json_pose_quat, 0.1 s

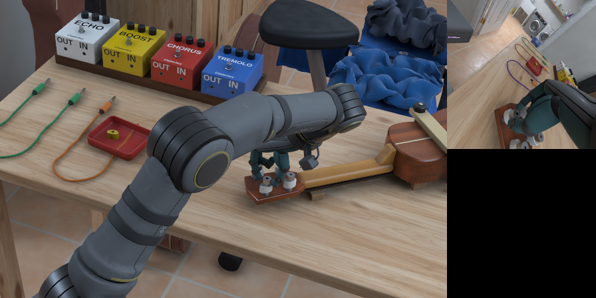R 485 6 78, 0 0 -100, -13 99 0, 10, tips 13 23 104, 13 56 106, 6 37 62. Base. Camera -300 -484 878, 62 47 -63, 63 -77 5
{"arm": {"position": [0.485, 0.006, 0.078], "rotation": [0.001, -0.066, 0.998, -0.001], "gripper": 0.010, "thumb": [0.013, 0.023, 0.104], "index": [0.013, 0.056, 0.106], "middle": [0.006, 0.037, 0.062]}, "base": [0.000, 0.000, 0.000]}

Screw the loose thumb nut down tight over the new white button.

{"arm": {"position": [0.485, 0.005, 0.077], "rotation": [-0.003, -0.355, 0.935, 0.000], "thumb": [0.013, 0.024, 0.104], "index": [0.013, 0.055, 0.106]}}
